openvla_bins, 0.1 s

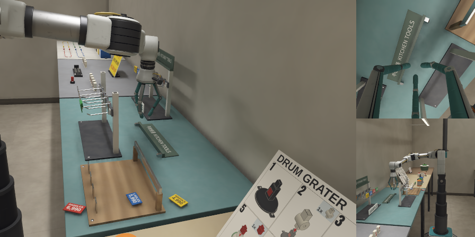R -147 -21 1272, -12 91 40, -96 0 -29, 34, tips 0 -23 199, 20 12 200, -20 11 200. Base. Camera 589, 9 -93 -37

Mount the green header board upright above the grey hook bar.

131 139 133 128 124 124 49 128 128 128 128 128 128 128 128 128 128 128 128
